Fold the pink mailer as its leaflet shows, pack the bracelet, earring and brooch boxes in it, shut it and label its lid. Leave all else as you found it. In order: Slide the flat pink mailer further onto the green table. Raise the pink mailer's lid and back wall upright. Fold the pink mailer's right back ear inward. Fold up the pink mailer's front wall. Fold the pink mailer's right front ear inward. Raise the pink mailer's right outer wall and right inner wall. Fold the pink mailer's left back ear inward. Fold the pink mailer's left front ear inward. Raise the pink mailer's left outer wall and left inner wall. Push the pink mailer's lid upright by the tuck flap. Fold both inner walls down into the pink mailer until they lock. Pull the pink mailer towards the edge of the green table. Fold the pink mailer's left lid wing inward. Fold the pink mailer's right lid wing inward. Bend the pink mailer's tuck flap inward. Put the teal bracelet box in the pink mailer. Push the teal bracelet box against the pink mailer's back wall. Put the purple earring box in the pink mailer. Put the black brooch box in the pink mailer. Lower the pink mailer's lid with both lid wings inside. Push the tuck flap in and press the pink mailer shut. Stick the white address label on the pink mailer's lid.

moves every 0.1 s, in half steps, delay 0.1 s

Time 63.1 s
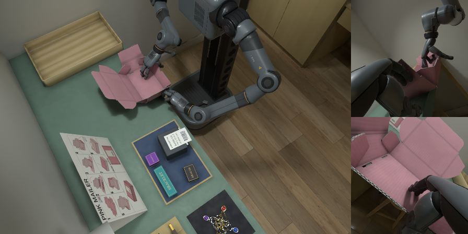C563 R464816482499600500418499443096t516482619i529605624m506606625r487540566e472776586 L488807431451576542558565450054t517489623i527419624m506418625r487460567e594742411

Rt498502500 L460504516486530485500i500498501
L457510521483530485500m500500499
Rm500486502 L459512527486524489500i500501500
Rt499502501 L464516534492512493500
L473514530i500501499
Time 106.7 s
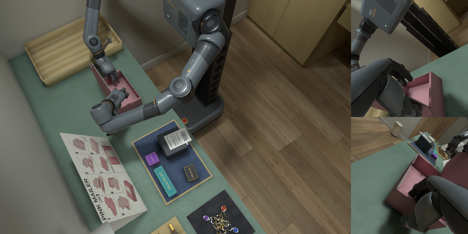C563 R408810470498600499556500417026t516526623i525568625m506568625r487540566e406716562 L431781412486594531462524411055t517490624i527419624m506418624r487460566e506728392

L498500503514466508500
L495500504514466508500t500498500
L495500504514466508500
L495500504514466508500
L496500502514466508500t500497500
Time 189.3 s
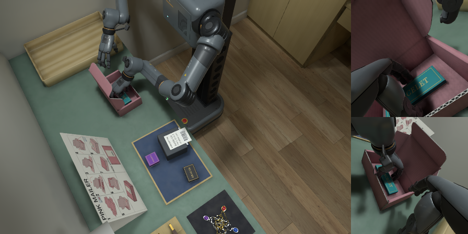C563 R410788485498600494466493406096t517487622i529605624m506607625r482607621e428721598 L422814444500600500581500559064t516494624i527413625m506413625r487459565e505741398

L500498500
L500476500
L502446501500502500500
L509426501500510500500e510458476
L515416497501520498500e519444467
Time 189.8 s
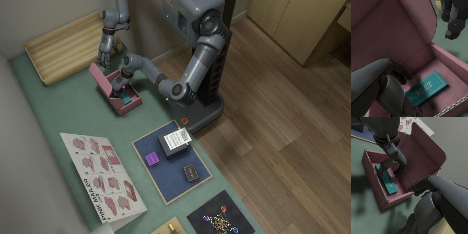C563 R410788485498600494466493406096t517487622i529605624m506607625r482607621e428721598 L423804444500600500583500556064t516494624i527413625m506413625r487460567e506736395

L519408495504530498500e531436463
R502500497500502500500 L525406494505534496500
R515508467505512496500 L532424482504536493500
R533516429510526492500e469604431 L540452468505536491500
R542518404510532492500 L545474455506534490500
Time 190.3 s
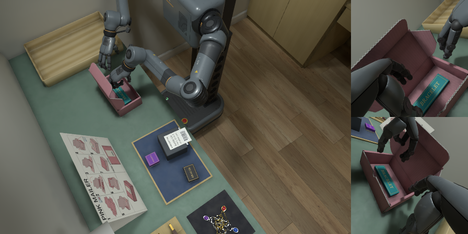C563 R413790478501600497456498410096t517487622i529605624m506607625r482607621e424733591 L431783441505600503596495528064t516494624i527413625m506413625r487460567e520719385

R545518399510532492500 L550484446506534490500
R557516415510534492500 L553490445506536490500
R570514437510536494500 L551488449506536490500
R583512461508536498500e511560407 L551486449504534489500
R589512478507534500500 L549488448504534489500
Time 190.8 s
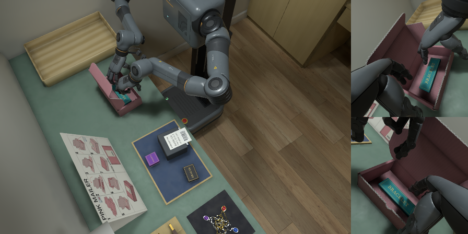C563 R431795458508600505429509430096t517487622i529605624m506607625r482607621e423757561 L445779426516599505599484494064t516494624i527413625m506413625r487460567e540705382

R571530491504526500500 L547494440504536493500
R542554495504516500500 L542502429502536497500
R520570498503508499500 L536510419498536503500
R504570500 L530518413497536510500e537484508
R488550493 L528520410498534511500
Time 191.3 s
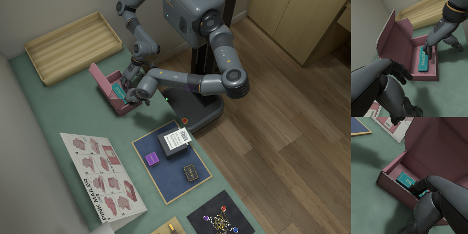C563 R442809456509599507420511441096t517487622i529605624m506607625r482607621e429765554 L456781405516599500591485462064t516494624i527413625m506413625r487460567e553699384

R475526483 L527520407496534511500
R468510476 L528522405496536511500
R468504476e487490483 L528522405496536511500
R467504478500500500500 L527520407497536512500
R464504479m500502499 L527520407497536512500
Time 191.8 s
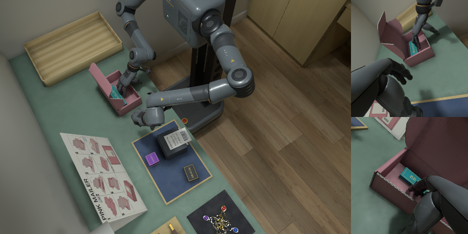C563 R434812450508599506420510441096t517487622i529605624m506606625r482607621e427764551 L464786379503600495575494434064t516494624i527413625m506413625r487460567e556701385

R477502484 L527522407496534511500
L527522407496534511500e476526493
R498502499m500501500 L527520407495536513500e468530491
L527520407496534511500e458534492
L519514437498522508500
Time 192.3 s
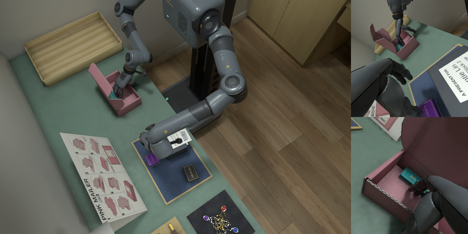C563 R431813448508599506420510441096t517487622i529605624m506607624r482607621e427763549 L471792354489599494550500413064t516494624i527413625m506413625r487460567e549709383

hold
hold
L500498500498500499500
Rm500501501
hold
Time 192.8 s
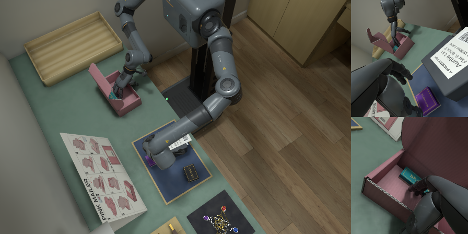C563 R431813448508599506420510441096t517487622i529605624m506608625r482607621e427764549 L472792351487599494547500412064t516494624i527413625m506413625r487460567e547710382

hold
hold
Rm500499500 L500500500
hold
hold
hold
Rm500500499
hold
hold
hold
Rm500501500
hold
hold
Rm500501500
hold
hold
Rm500501500
hold
hold
Rm500501500
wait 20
Rm500500499
hold
hold
Rm500501500
hold
hold
hold
hold
hold
Rm500501500
Rm500501500
Rm500501501
Rm500500501
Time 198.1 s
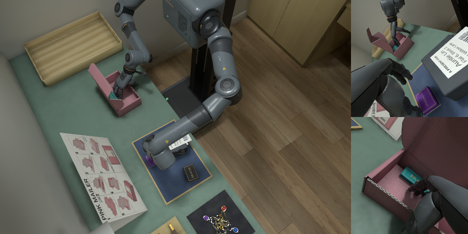C563 R431813448508599506420510441096t517487622i529605624m506607625r482607621e427764549 L472792351488599493547500412064t516494624i527413625m506413625r487460567e547710382

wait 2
L498506499t500501500i500499500m500499500
L492530498
L487558495
Rm500500499 L487570495
L490566497
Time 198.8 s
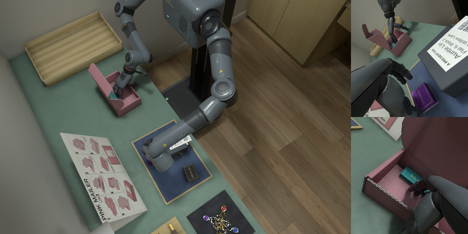C563 R431813448508599506420511441096t517487622i529605624m506607625r482607621e427764549 L469803350488599494547500412066t516494624i527412625m506412625r487460567e542717382

L496554500
L498540499
L500522500
L500506500
hold
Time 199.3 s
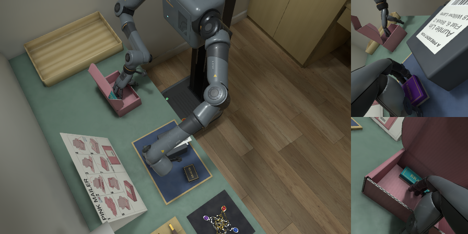C563 R431813448508599506420511441096t517487622i529605624m506607624r482607621e427764549 L469812350488599493547500412066t516494624i527412625m506412625r487460567e538723383

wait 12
Lt500498500m500502500
Lt500496500i500503500m500505500
hold
Lt500496500m500505500
Lt500496500i500503500m500505500
Lt500496500i500504500m500506500
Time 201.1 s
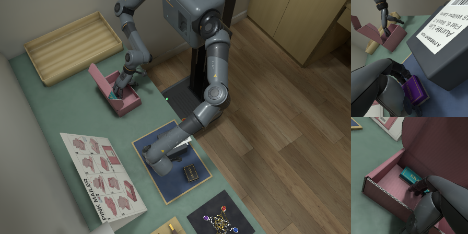C563 R431813448508599507420511441096t517487622i529605624m506607624r482607621e427764549 L469812350488599493547500412057t516490624i527415625m506418625r487460567e538723383

Lt500496500m500506500
Lt500501500i500504500m500500499
Li500505500
Li500505500
Lt500499500i500500499m500501500
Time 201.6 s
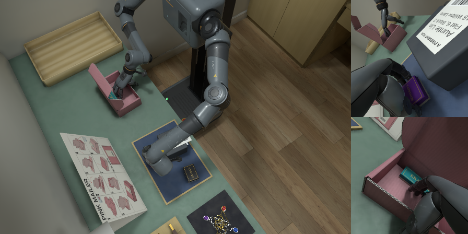C563 R431813448508599507420511441096t517487622i529605624m506607624r482607621e427764549 L469812350488599493547500412054t516491624i526421625m506420624r487460567e538723383

Lt501493500i500501500m500503500r500500499
Lt501489499i500503499m500505499r500500497
Lt501488499i500505499m500505499
Lt501490499r500500497
Lt500490499i499507500m500506499r500500497
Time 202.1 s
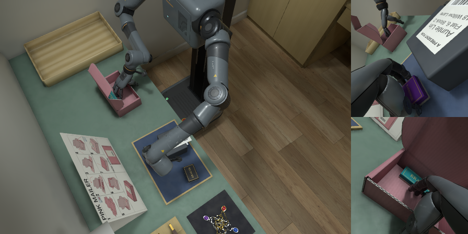C563 R431813448508599507420511441096t517487622i529605624m506607624r482607621e427764549 L469812349488599493547500412050t517488624i526421624m506421624r487460564e538723383

Lr500500497
Lr500500497
hold
Lt501489499i500505499r500499497
hold
hold
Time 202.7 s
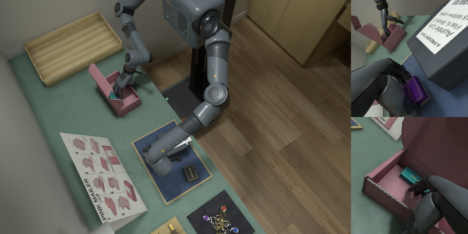C563 R431813448508599507420511441096t517487622i529605624m506607624r482607621e427764549 L469812350488599493547500412050t516488623i526422625m506422624r487459558e538723383

Lr500499499
hold
hold
hold
hold
hold
hold
hold
hold
hold
Rm500500501
hold
hold
hold
Rm500500499
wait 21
Lt502489500m500506499r500499499
hold
hold
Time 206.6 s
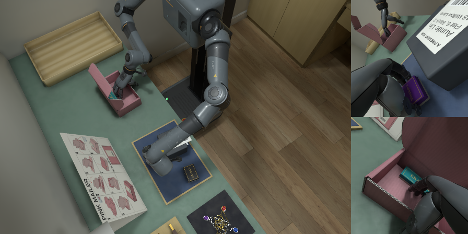C563 R431813448508599507420511441096t517487622i529605624m506607624r482607621e427764549 L469812350488599493547500412050t517489624i526422625m506422624r486457557e538723383

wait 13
Lt500488499
hold
hold
hold
R502496504t500503501i500499500m500499500r500499500 L499494502
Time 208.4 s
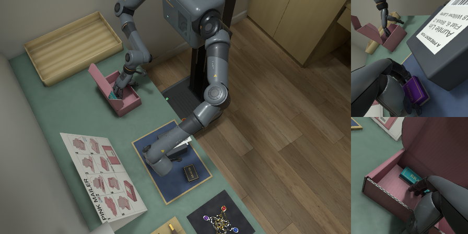C563 R431813448508599507420511441096t517487622i529605624m506607624r482607621e427764549 L469812350488599493547500412050t516488624i526422625m506422624r486457556e538723383

R513480517t500513502i499494501m500493500r501493500 L499470506e511472497
R518464532500498500500t500518502i499489501m500488501r501488500 L495444513
R497452549504490498500i499491499m500487500r501488500 L484440539500498500500
R468446562507482492500t500511500m500488500r501488500 L472450567503496499500
R450444568509480489500t500504500i499494499m500488500r501488500 L468462581505496499500
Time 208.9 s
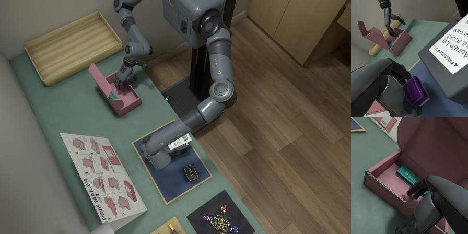C563 R431803459510599509425514436069t517506624i528591625m506592624r483592621e424759559 L466800358488599494548500412050t516488624i526422625m506422624r486457556e544714382

R449444570511480490500t500506500m500495500r500495500e471436569 L467470587
R450444568511480490500i500495500m500495500r500495500 L470476591503498499500
R448444565508480491500i500495500m500496500r500497500 L475480594501496498500
R437452560503478495500t500499500i500500499m500499500 L476482595500496500500e506476501
R425462553497478501500t500503500i500498500m500499500 L475482594502496501500e502478501
